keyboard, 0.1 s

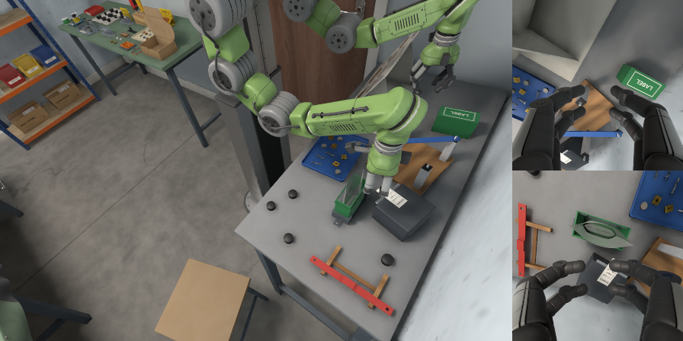R 211 645 414, -1 100 1, 36 0 93, 29, tips 19 -23 130, 18 23 131, -18 23 131, -18 -22 131. L 453 617 746, 0 100 0, 99 0 -11, 36, tips 19 26 146, 18 -26 147, -18 -26 147, -18 26 147. Base. Camera 817, -14 78 61, 98 18 0

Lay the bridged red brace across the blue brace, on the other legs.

R> a13 f3 s20 e2 x1 L> x1
